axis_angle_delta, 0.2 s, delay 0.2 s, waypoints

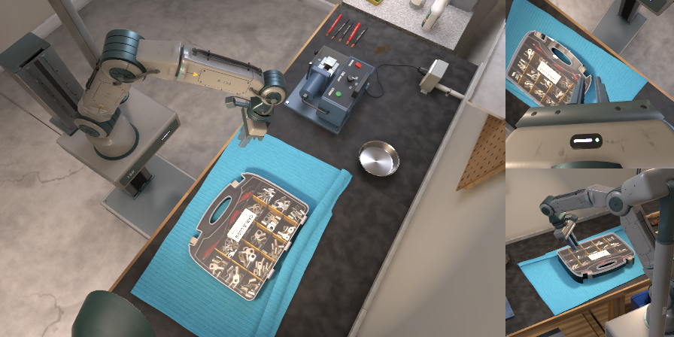R 503 181 256, -20 -34 -92, -67 73 -12, 18. Camera 793 -205 1124, -22 34 -91, 83 55 1

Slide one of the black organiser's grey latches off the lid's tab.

position: 1.5 -0.2 -7.1; rotation: -0.31 0.38 0.87 17.5; gripper: 0.0
